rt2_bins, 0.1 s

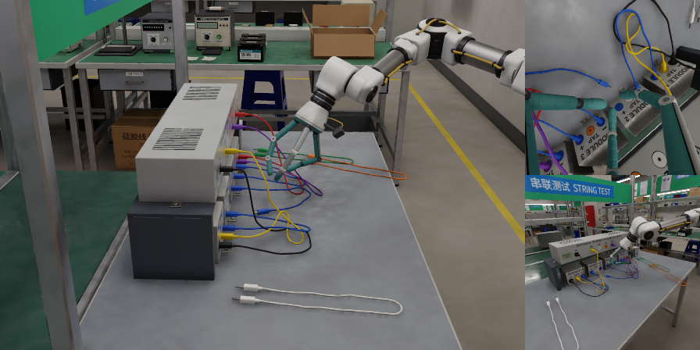R 755 -179 883, 50 27 -82, 72 39 57, 25, tips 0 -16 168, 17 10 199, -18 10 199. Base. Camera 736 1152 1460, 4 -92 -40, -100 -4 0

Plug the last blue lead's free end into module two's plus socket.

0 132 129 120 128 128 125 219 128 128 128 128 128 128 128 128 128 128 128 128
